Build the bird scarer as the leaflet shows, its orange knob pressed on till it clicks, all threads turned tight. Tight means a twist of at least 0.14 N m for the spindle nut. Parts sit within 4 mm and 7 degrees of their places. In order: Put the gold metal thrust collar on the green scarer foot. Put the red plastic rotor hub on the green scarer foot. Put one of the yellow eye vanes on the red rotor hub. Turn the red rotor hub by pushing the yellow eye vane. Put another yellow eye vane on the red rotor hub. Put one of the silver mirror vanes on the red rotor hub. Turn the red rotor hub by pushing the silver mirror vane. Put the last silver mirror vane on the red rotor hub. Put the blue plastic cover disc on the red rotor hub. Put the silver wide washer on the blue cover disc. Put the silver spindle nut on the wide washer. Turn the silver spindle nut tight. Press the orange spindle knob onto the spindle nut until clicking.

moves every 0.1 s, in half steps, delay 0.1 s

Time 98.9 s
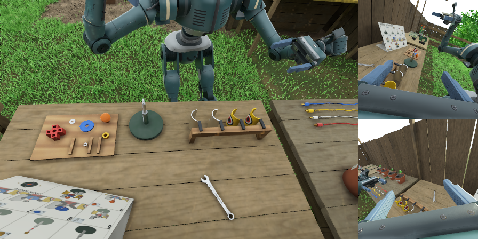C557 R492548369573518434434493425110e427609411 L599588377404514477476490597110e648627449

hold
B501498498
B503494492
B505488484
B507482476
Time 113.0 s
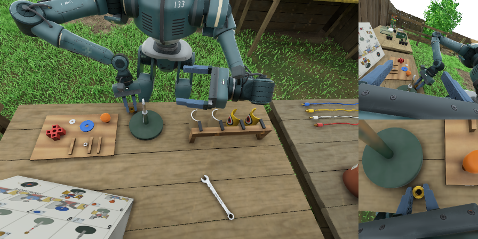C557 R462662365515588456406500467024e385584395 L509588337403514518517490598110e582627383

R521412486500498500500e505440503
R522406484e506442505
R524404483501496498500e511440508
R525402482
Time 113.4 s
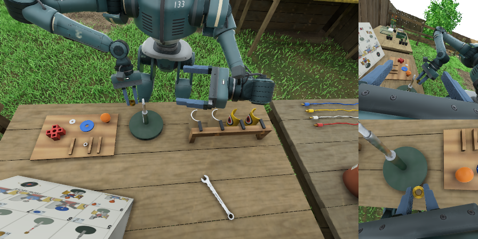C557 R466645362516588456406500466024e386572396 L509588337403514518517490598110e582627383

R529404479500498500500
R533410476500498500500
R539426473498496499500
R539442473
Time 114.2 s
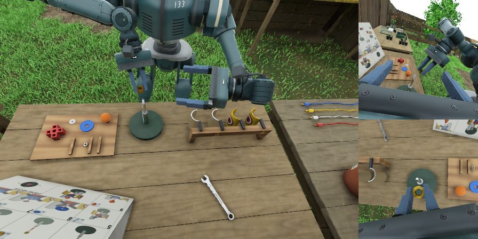C557 R478616354517588456407500463024e396556395 L509588337403514518517490598110e582627383

hold
hold
hold
R503504490
R506506480
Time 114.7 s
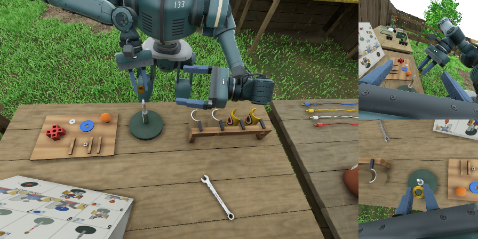C557 R478615354517588456407500463024e396556395 L509588337403514518517490598110e582627383

R509510469502500501500
R511516465
R507520474
R503522490
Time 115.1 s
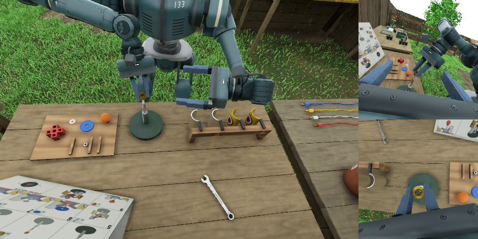C557 R481618347517589457407500463024e399557392 L509588337403514518517490598110e582627383

R500520500
R500518500
R500512500
hold
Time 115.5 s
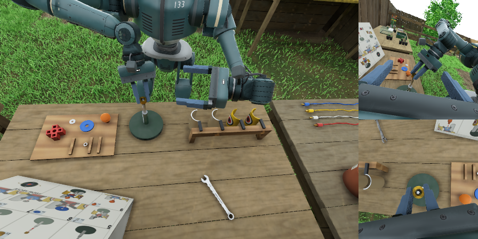C557 R481622347517589457407500463024e399560390 L509588337403514518517490598110e582627383

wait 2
R500500500
R500504500
R500508500
R500510500
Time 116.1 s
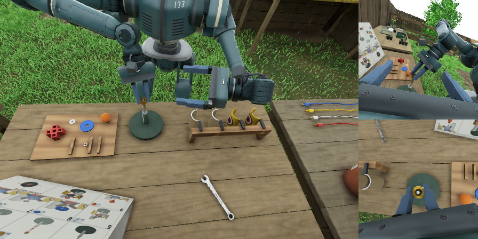C557 R481623347517589457407500463024e400560390 L509588337403514518517490598110e582627383

R500510500
R500510500
R500512500
R500512500499500502500
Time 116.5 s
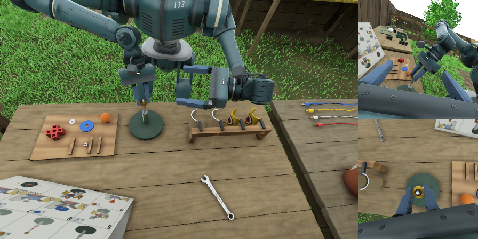C557 R481625347517589457407500463024e400561390 L509588337403514518517490598110e582627383

R499512502
R497512501
R498512499
R498512499
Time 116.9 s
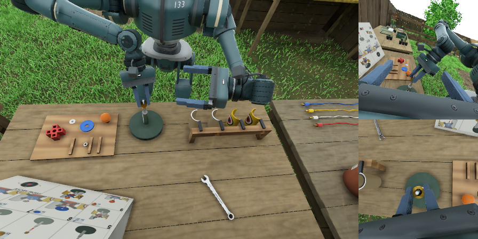C557 R481627347517588457407499463024e400562389 L509588337403514518517490598110e582627383

R498512499
R498510499
R498510499e503498499
R498510499
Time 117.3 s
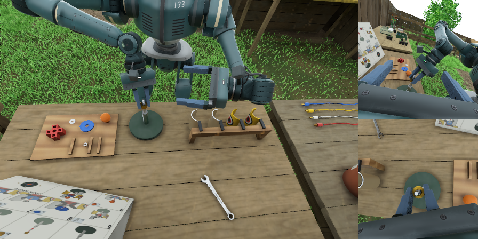C557 R481630347517589457407500463024e400564389 L509588337403514518517490598110e582627383

R498510499
R498512499
R498512499
R498512499
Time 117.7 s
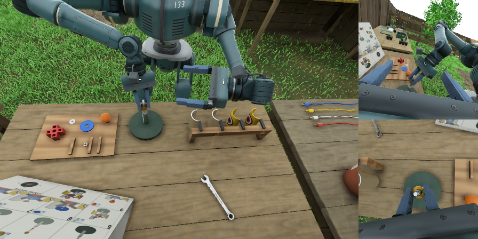C557 R481632347517589457407500463024e400564388 L509588337403514518517490598110e582627383

R498512499
R498512499
R498510499
R497510501
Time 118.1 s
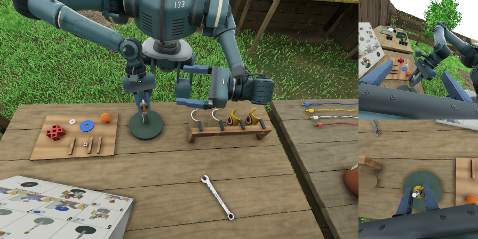C557 R481634347517589457407500463024e401565388 L509588337403514518517490598110e582627383

R497512501
R498514499
R498512499
R498510499
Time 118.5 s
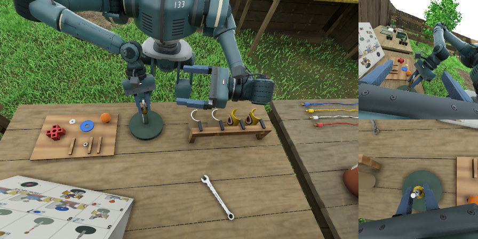C557 R481637347517588457407500463024e401567387 L509588337403514518517490598110e582627383

R498510499
R498510499
R498506499
R497504501
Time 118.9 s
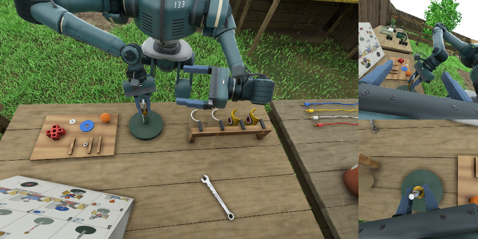C557 R481639347517588457407500463024e401568387 L509588337403514518517490598110e582627383

hold
hold
R500500500500500500500
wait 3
R500500500500500500516
hold
hold
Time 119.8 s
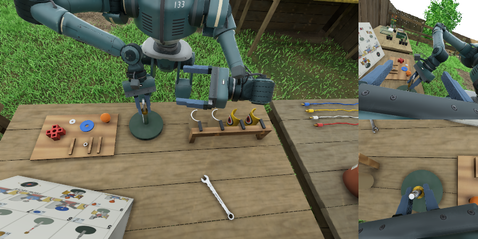C557 R481639347517588456407499463024e401568387 L509588337403514518517490598110e582627383

hold
hold
hold
R497498505
R492490516502500501500
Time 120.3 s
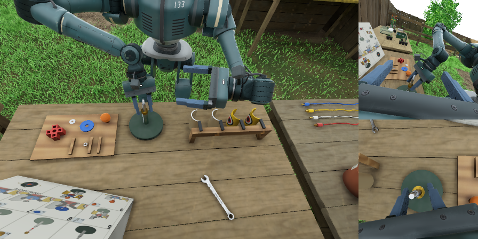C557 R481639347517588456407499463040e401568387 L509588337403514518517490598110e582627383

R482482529502500501536
R467476541
R444480543500502500500
R418494532e424498560
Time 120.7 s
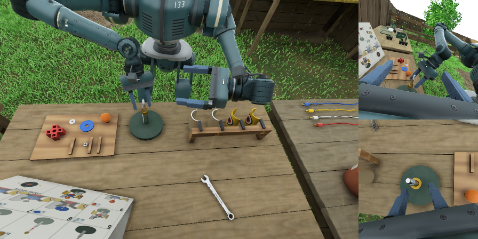C557 R477636352517589457407499463050e396566390 L509588337403514518517490598110e582627383

R398510519500504500500e412512574
R390516512498504499500e410522586
R388518511500506500500
R387516504500506500500
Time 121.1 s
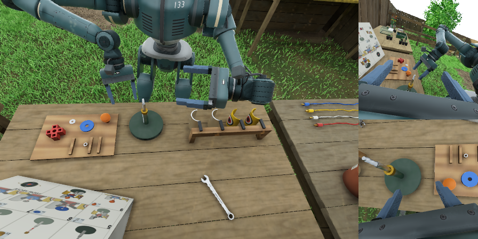C557 R457636357516588456406500465076e379568405 L509588337403514518517490598110e582627383

R388516494500506500500
R389518483
R391518470499504502500e468524569
R395516459499506502500e481514549
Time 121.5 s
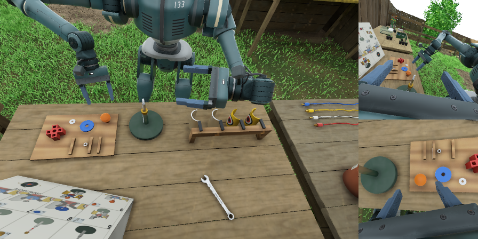C557 R434639356515588455405500468076e366576425 L509588337403514518517490598110e582627383

R400514450497506501500
R403514443498506499500
R405514439
R407512436499504502500
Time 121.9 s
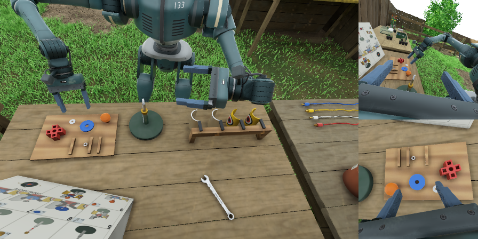C557 R412643346514588454404500472076e363579432 L509588337403514518517490598110e582627383

R413516439499506502500
R424524447497506501500
R442532463e507502479
R472534481499502502500
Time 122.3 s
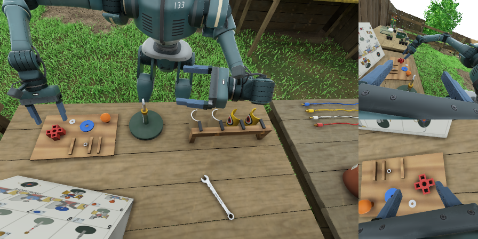C557 R394647333512587453403500476076e364581429 L509588337403514518517490598110e582627383

R492528494
R500516500
hold
hold
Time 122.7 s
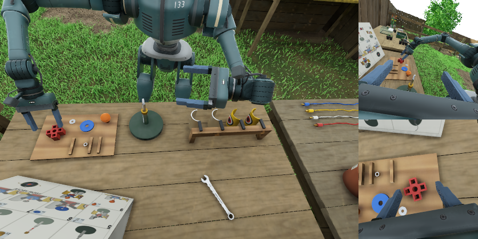C557 R391652331511587453403500476076e365581426 L509588337403514518517490598110e582627383

hold
hold
R507506495500496500500
R514512491500492500500
R516524490500490500500
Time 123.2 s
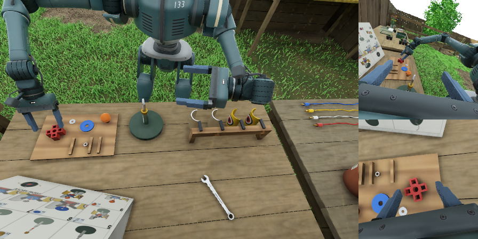C557 R392653330512587453403500475076e365581425 L509588337403514518517490598110e582627383

R513530493500492500500
R506530497
R503524499
R500514500
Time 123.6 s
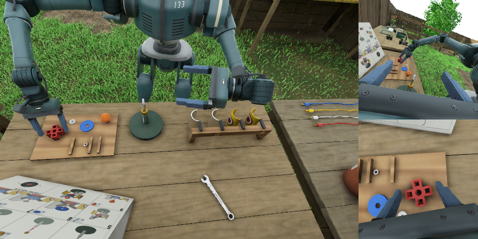C557 R394659329515587453405500470076e366583422 L509588337403514518517490598110e582627383

hold
R500500500
R500500500500500500460
R500500500500500500460
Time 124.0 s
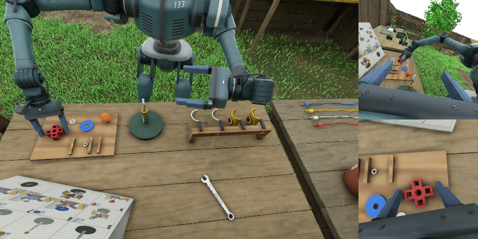C557 R394660329515587453404500470076e366583422 L509588337403514518517490598110e582627383

R500500500500500500460
R500500500500500500460
R500500500500500500490
R500500500500500500490
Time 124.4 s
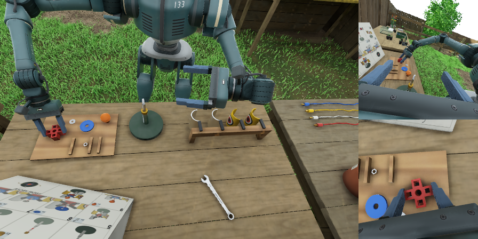C557 R394660329515587453405500470057e366583422 L509588337403514518517490598110e582627383

R500500500500500500490
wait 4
R502486501
R508468502
R530450507
R558442514501502498500
R574438518501504498500e504472497
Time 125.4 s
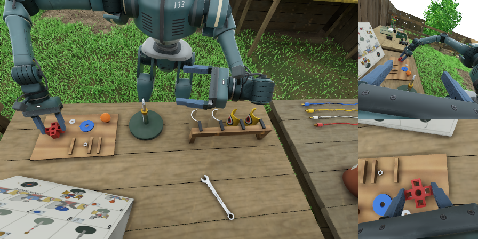C557 R397654330514587453405500470057e366582423 L509588337403514518517490598110e582627383

R580436519500504500500e505470494
R583434518500504500500e511466488
R584434521501504498500
R584434521501504498500
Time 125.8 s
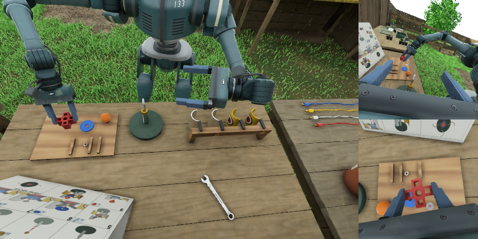C557 R413641334513587453404500473057e367575422 L509588337403514518517490598110e582627383

R584434521
R586440520500504500500
R588444521
R592448523500504500500e536454460
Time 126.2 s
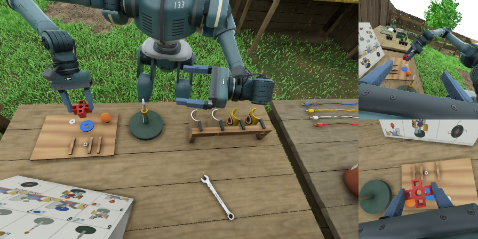C557 R430627339512587452403500476057e371569417 L509588337403514518517490598110e582627383

R594452524501504498500e545450458
R595458525501504498500
R598462524501504498500
R600466525500504500500
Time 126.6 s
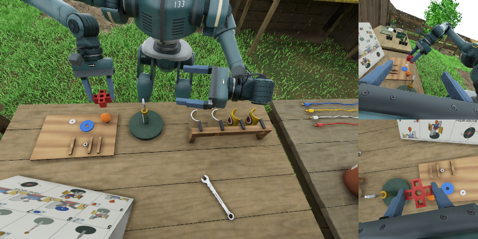C557 R450617344510587452402500479057e380559409 L509588337403514518517490598110e582627383

R600470525e574454457
R600472525500504500500
R597474526
R586490525501504498500
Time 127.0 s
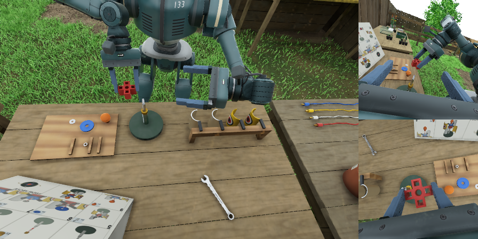C557 R470610349508587452402499482057e395550399 L509588337403514518517490598110e582627383

R568506517
R538518509500502500500
R512524502
R500518500
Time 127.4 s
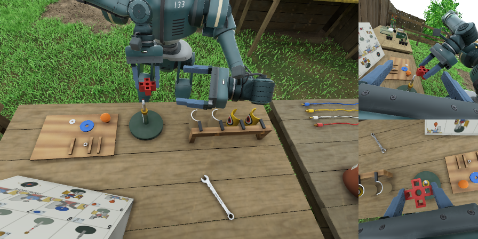C557 R485611353507587452401500485057e408546393 L509588337403514518517490598110e582627383

hold
hold
hold
hold
R493502492
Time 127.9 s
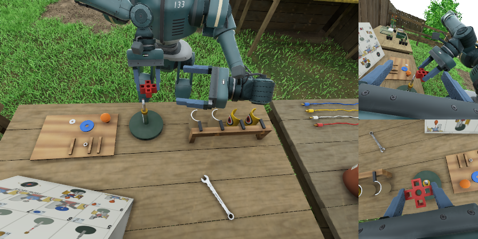C557 R485613353507587452401500485057e408547392 L509588337403514518517490598110e582627383

R485504481e489502503
R477508470
R476510467
R483518476498500499500
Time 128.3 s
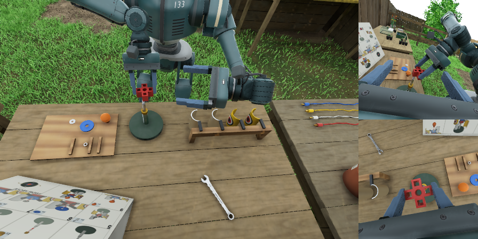C557 R481614349507587452401500485057e407548393 L509588337403514518517490598110e582627383

R492522489
R499522497
R500518500
hold
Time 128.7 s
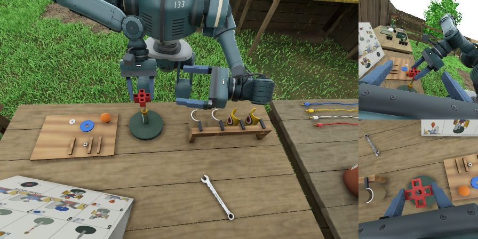C557 R480618346508587451401500485057e405551392 L509588337403514518517490598110e582627383

R499504502
hold
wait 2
R501504498
R501506498
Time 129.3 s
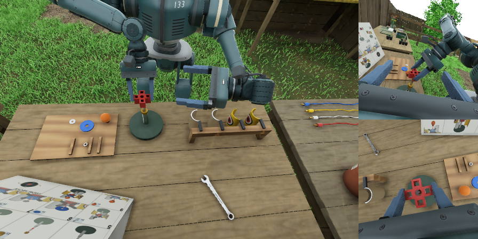C557 R480619347508587451401500485057e405552391 L509588337403514518517490598110e582627383

R502510501
R502510501
R500512500
R500512500
